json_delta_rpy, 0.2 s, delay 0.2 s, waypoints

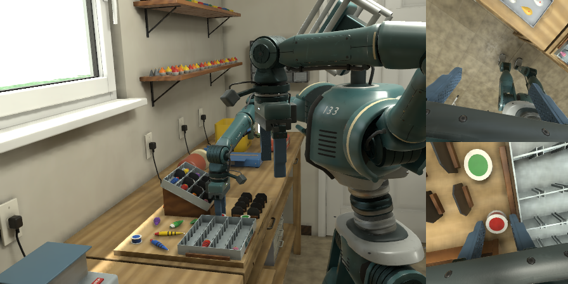R 369 -306 42, 0 0 -100, 36 93 0, 41. L 314 274 375, 0 0 -100, 0 -100 0, 110. Base. Camera 489 1078 603, -7 -97 -22, -100 9 -5

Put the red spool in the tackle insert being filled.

{"right": {"position": {"x": -0.2, "y": 0.3, "z": 1.0}, "rotation": {"roll": 0.3, "pitch": -0.3, "yaw": 0.0}, "grip": 0.01}, "left": {"position": {"x": 0.1, "y": 0.0, "z": 0.0}}}
